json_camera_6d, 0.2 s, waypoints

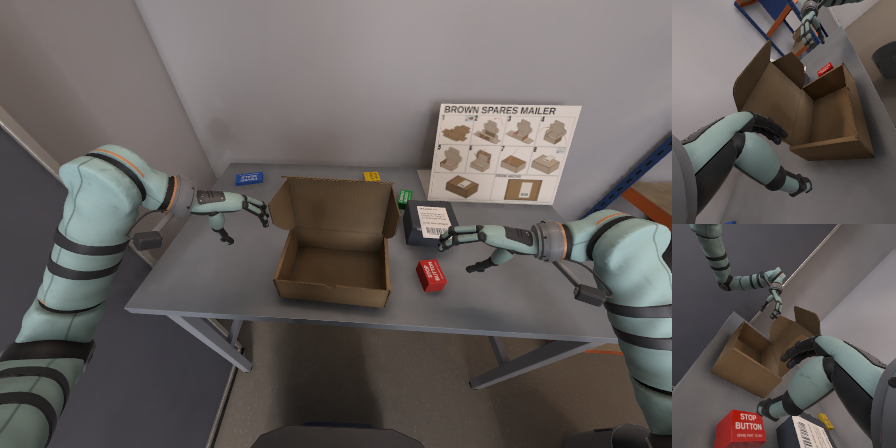R 231 63 424, -48 51 71, -79 -60 -11, 60, tips 13 3 104, 18 76 105, 3 76 105. L -177 13 444, 15 62 77, -84 49 -23, 60, tips 13 -3 105, 18 -76 105, 3 -76 105. Base. Head 2 35. Camera 489, -1 -70 -72
{"right": {"position": [0.231, 0.063, 0.424], "rotation": [-0.371, 0.617, -0.695, -0.792, -0.600, -0.110], "gripper": 0.060, "thumb": [0.013, 0.003, 0.104], "index": [0.018, 0.076, 0.105], "middle": [0.003, 0.076, 0.105]}, "left": {"position": [-0.177, 0.013, 0.444], "rotation": [0.520, 0.614, -0.594, -0.841, 0.489, -0.231], "gripper": 0.060, "thumb": [0.013, -0.003, 0.105], "index": [0.018, -0.076, 0.105], "middle": [0.003, -0.076, 0.105]}, "base": [0.000, 0.000, 0.000], "head": [0.030, 0.607]}

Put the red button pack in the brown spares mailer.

{"right": {"position": [0.231, 0.036, 0.442], "rotation": [-0.128, 0.694, -0.709, -0.961, -0.262, -0.083], "gripper": 0.063, "thumb": [0.013, 0.001, 0.104], "index": [0.018, 0.077, 0.105], "middle": [0.003, 0.077, 0.105]}, "left": {"position": [-0.177, 0.013, 0.444], "rotation": [0.520, 0.613, -0.595, -0.842, 0.487, -0.234], "gripper": 0.060, "thumb": [0.014, -0.004, 0.105], "index": [0.018, -0.075, 0.105], "middle": [0.003, -0.077, 0.105]}, "base": [0.000, 0.000, 0.001], "head": [0.016, 0.605]}
